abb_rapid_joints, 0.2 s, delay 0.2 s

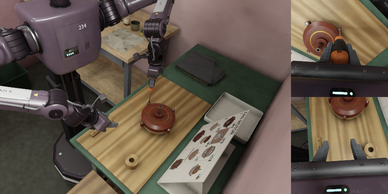R joints 112 55 -125 121 -30 20 71, 419 -56 210, 0 67 -74, 100 0 0, 52. L joints 131 56 -127 128 -76 16 -167, 380 233 229, 0 0 -100, -59 81 0, 32. Torso joints 813. Base. Camera 865 -371 924, -45 53 -72, 70 71 8
T_ROB_R: MoveAbsJ [112.0,55.0,-124.7,120.7,-30.4,20.1,70.6], vmax, fine, tool0;
T_ROB_R: g_MoveTo 51.9;
T_ROB_L: MoveAbsJ [131.1,56.0,-126.8,128.4,-75.5,16.1,-166.8], vmax, fine, tool0;
T_ROB_L: g_MoveTo 32.0;
Set_torso [812.9];
Set_base [0.0,0.0,0.0];

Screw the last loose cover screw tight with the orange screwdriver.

T_ROB_R: MoveAbsJ [112.0,55.1,-124.8,120.8,-30.4,20.0,70.5], vmax, fine, tool0;
T_ROB_L: MoveAbsJ [132.1,56.2,-126.8,128.5,-76.0,17.0,-156.4], vmax, fine, tool0;
T_ROB_L: g_MoveTo 0.0;
Set_base [0.0,-0.1,0.0];
